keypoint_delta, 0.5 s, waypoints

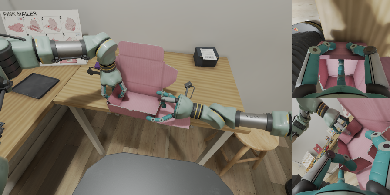R 32 440 379, -94 3 35, 8 99 15, 99, tips 0 27 97, 62 35 145, -65 37 147. L -147 490 456, 0 100 0, -28 0 96, 31, tips 0 24 146, 20 -12 147, -20 -12 146. Base. Head 8 48. Camera 1338, 0 75 67, 100 0 0

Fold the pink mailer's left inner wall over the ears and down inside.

R501505501500495503499505497t500501502i496509503m500500500 L500501500504500487496500515t500500500i495498499m505503499 B500500500
